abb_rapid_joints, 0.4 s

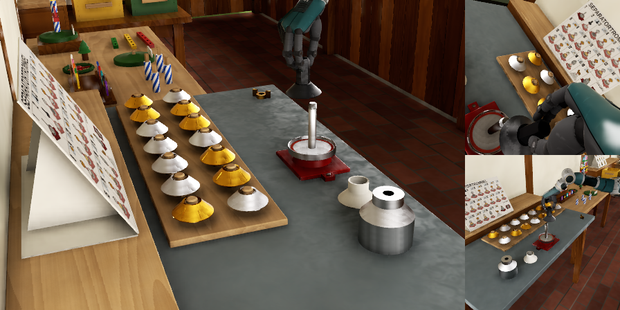R joints 24 57 -24 115 52 -70 16, 515 -238 229, 0 -1 -100, 94 33 -1, 20, tips 16 27 124, 24 62 125, 7 63 125, -10 43 56, -22 41 51. Torso joints 824. Base. Camera 1193 886 615, -37 -83 -42, -91 42 -4
MoveAbsJ [23.7,56.6,-24.5,114.6,52.3,-69.6,16.1], vmax, fine, tool0;
g_MoveTo 20.4;
Set_thumb [15.8,26.9,124.2];
Set_index [24.1,61.8,125.5];
Set_middle [6.6,62.7,125.4];
Set_ring [-10.0,43.2,55.8];
Set_little [-21.9,41.2,50.8];
Set_torso [824.4];
Set_base [0.0,0.0,0.0];

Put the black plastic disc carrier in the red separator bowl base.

MoveAbsJ [26.5,52.0,-28.1,116.4,49.4,-72.4,17.1], vmax, fine, tool0;
g_MoveTo 5.5;
Set_thumb [15.9,43.8,119.2];
Set_index [22.1,54.1,122.5];
Set_middle [6.1,52.8,121.5];
Set_ring [-10.1,43.4,55.6];
Set_little [-21.1,40.4,51.6];
